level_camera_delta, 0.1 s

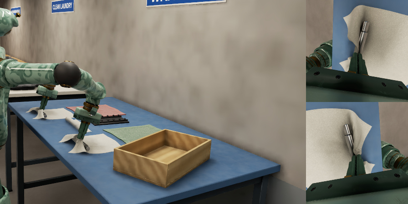R -293 454 1400, -26 95 -17, -80 -32 -52, 2. L -627 453 1897, -25 95 -17, 80 30 51, 2. Base. Camera 496, 1 20 98, 100 -6 0

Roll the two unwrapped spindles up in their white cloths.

R504501503497500505498 L504500503497500505498
